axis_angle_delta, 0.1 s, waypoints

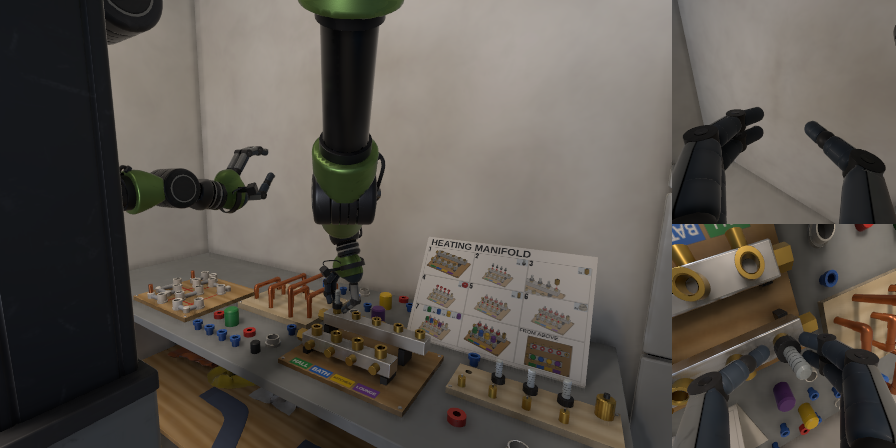R 543 109 115, 7 30 -95, 23 92 30, 33, tips 0 -24 144, 12 24 146, -12 27 147. L 394 223 479, 88 0 47, 47 0 -88, 44, tips 0 31 145, 12 -30 147, -12 -30 147. Base. Camera -195 -395 481, 81 56 -17, 57 -82 0

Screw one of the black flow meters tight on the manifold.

right position: 0.0 0.0 1.0; rotation: 0.71 -0.17 -0.68 0.3; gripper: 3.7; thumb: 0.0 -0.2 0.1; index: 0.0 0.5 0.1; middle: 0.0 0.0 0.0
left position: 0.0 0.0 0.0; rotation: 0.85 -0.52 0.02 0.2; gripper: 4.4; thumb: 0.0 0.0 0.0; index: 0.0 0.0 0.0; middle: 0.0 0.0 0.0
base: 0.0 0.0 0.0
